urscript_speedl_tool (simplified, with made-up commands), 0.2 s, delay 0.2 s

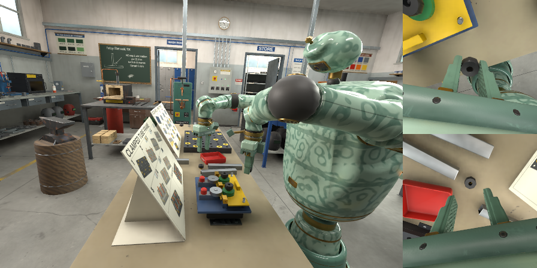R 25 312 851, 0 100 -1, -70 0 -71, 43. L 196 310 642, -1 100 -1, 51 1 86, 26. Base. Camera 1264, 1 27 96, 100 -5 0

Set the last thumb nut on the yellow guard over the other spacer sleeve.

right: speedl(in_tool([-0.009, -0.006, 0.069, 0.04, -0.01, -1.92]), a=5)
right: rq_move(156)
left: speedl(in_tool([0.049, -0.189, -0.072, 0.01, -0.01, -1.96]), a=5)
left: rq_move(255)
set_base([0.000, 0.000, 0.00])
